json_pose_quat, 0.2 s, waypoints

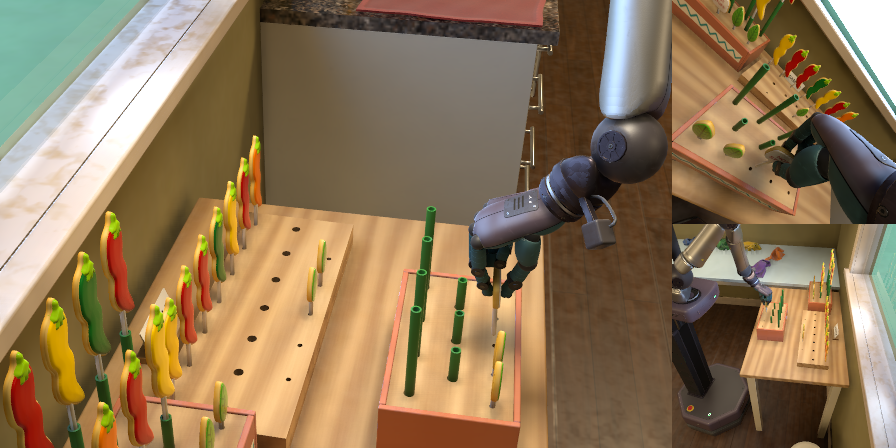R 366 277 180, 2 -12 -99, 98 19 0, 0, tips 15 37 125, 16 56 126, 6 44 68, -10 41 61, -22 40 55. Base. Camera 250 1181 863, 28 -78 -56, -94 -34 2
{"arm": {"position": [0.366, 0.277, 0.180], "rotation": [0.047, 0.637, 0.769, -0.040], "gripper": 0.000, "thumb": [0.015, 0.037, 0.125], "index": [0.016, 0.056, 0.126], "middle": [0.006, 0.044, 0.068], "ring": [-0.010, 0.041, 0.061], "little": [-0.022, 0.040, 0.055]}, "base": [0.000, 0.000, 0.000]}

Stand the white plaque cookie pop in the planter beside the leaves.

{"arm": {"position": [0.362, 0.276, 0.175], "rotation": [0.045, 0.637, 0.769, -0.035], "thumb": [0.016, 0.042, 0.123], "index": [0.016, 0.052, 0.124], "middle": [0.006, 0.044, 0.069], "ring": [-0.010, 0.041, 0.060], "little": [-0.021, 0.040, 0.055]}}
